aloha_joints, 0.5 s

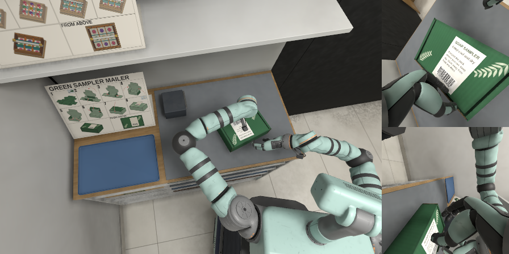R joints 79 28 -49 116 88 -73 -13, 418 126 136, 47 34 -81, -47 88 10, 38, tips 13 14 105, 18 65 106, 3 65 105. L joints 90 70 -67 107 115 -106 32, 522 257 99, -12 58 -81, -56 63 54, 14, tips 13 -22 104, 13 -61 106, 5 -36 62. Torso joints 164. Base. Camera 74 389 1060, 38 5 -93, 13 -99 0
[1.570, 1.229, -1.161, 1.868, 2.003, -1.842, 0.559, 0.18, 0.013, -0.022, 0.104, 0.013, -0.061, 0.106, 0.005, -0.036, 0.062, 1.378, 0.485, -0.856, 2.021, 1.528, -1.275, -0.222, 0.48, 0.013, 0.014, 0.105, 0.018, 0.065, 0.106, 0.003, 0.065, 0.105, 0.164, 0.000, 0.000, 0.000]

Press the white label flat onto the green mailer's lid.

[1.593, 1.452, -1.091, 1.893, 2.093, -1.767, 0.692, 0.36, 0.013, -0.011, 0.104, 0.013, -0.068, 0.106, 0.005, -0.036, 0.062, 1.563, 0.748, -0.826, 1.842, 1.960, -1.500, 0.113, 0.60, 0.013, 0.009, 0.105, 0.018, 0.070, 0.106, 0.003, 0.070, 0.105, 0.163, 0.000, 0.000, 0.000]
